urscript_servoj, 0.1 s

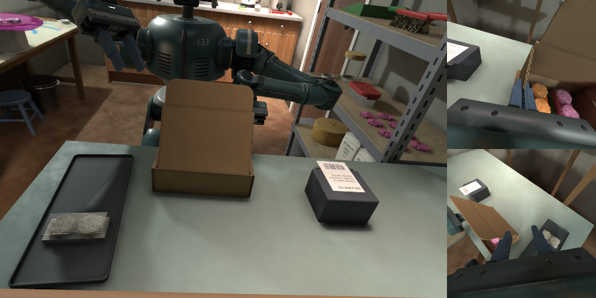R joints 135 37 -111 94 -63 49 -6, 541 -66 286, 54 52 -66, 81 -55 22, 41. L joints 71 58 -74 138 -164 84 81, 496 199 109, 93 3 -36, 4 -100 2, 2. Torso joints 224. Base. Camera 1079 90 463, -83 8 -55, 2 99 11
servoj([2.3644, 0.6436, -1.9307, 1.6433, -1.0974, 0.8472, -0.1034]) # right
rq_move(159) # right
servoj([1.2461, 1.0048, -1.2854, 2.4128, -2.8618, 1.4704, 1.4084]) # left
rq_move(250) # left
set_torso([0.224])
set_base([0.000, 0.000, 0.0000])

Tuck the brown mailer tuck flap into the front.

servoj([2.2874, 0.5393, -1.8365, 1.4773, -0.9854, 0.9722, -0.3242]) # right
rq_move(107) # right
servoj([1.2471, 1.0017, -1.2871, 2.4063, -2.8558, 1.4721, 1.4047]) # left
rq_move(248) # left
set_base([0.000, 0.000, 0.0001])
